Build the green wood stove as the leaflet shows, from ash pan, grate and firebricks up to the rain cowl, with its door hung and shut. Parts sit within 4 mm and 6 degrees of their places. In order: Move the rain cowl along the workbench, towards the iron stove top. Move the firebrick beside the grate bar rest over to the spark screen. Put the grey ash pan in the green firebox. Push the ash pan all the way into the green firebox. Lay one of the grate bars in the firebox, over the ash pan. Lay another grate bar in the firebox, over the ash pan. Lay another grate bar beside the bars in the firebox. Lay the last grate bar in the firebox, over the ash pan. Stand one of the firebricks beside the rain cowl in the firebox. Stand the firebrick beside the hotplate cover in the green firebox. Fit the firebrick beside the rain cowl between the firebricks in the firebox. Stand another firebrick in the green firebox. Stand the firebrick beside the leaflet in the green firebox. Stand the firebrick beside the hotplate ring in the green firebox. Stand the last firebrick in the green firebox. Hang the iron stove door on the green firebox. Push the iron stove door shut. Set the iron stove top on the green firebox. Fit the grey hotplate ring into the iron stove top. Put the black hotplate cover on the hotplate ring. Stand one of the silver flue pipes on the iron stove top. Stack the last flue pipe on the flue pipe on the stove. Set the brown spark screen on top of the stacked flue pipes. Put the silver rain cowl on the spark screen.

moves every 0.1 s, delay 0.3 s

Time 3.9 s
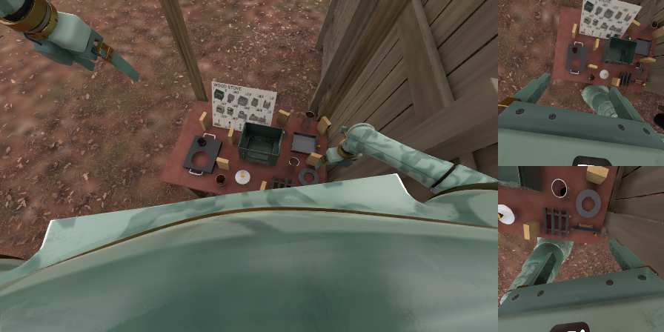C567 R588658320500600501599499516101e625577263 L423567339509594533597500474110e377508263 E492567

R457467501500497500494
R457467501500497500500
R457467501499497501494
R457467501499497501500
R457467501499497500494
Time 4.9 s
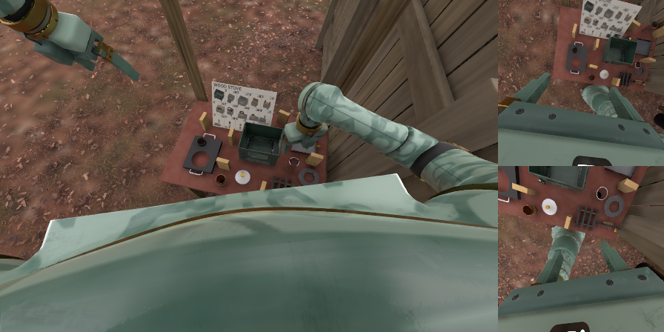C567 R542623321500600500597499526071e606580289 L423568339508594533597500474110e377508262 E492567

R457467501499497501494e463476534
R458467501500498500500e462474530
R460468501500498500497e462474526
R468475500500498501500
R477482500500498501500
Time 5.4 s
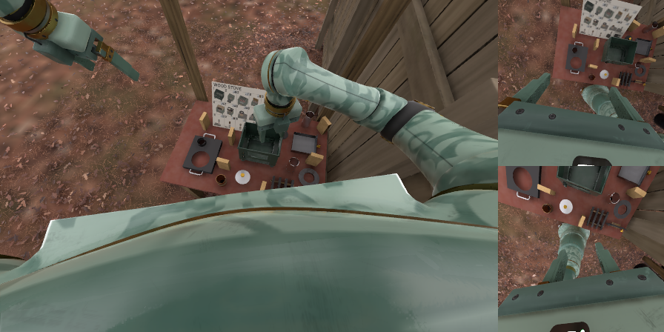C567 R519606322500600500595500531053e588571309 L423567339508594533597500474110e377508262 E492567

R489490500
hold
hold
hold
E499498
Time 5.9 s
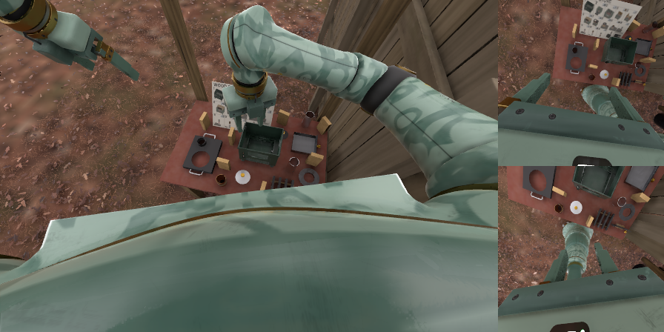C567 R504594322500600500594500534050e574560318 L423567339509594533597500474110e378508262 E492567

E493481
E482453
R500500499 E471426
E466414
E470424
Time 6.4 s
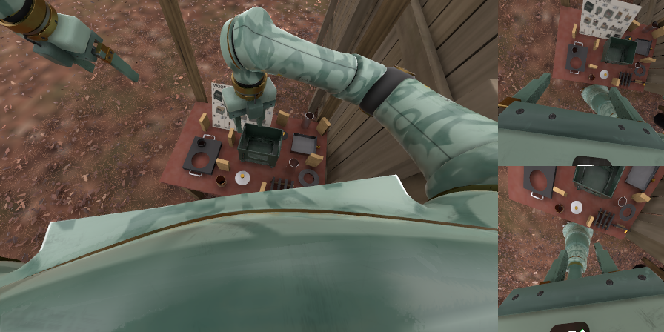C566 R504594322500600500594500535050e573561318 L422568338508594533597500475110e377508261 E492566

hold
hold
hold
hold
hold
